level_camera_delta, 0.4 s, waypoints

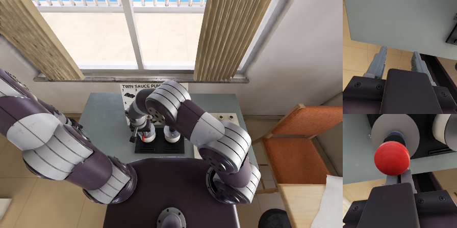R -150 698 307, 0 100 1, 100 0 0, 10. L -463 655 264, 1 100 -1, 100 -1 2, 54. Base. Head 0 58. Camera 869, 0 85 53, 100 0 0

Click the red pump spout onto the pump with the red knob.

R501512499500500500490 L500500500 B500500500
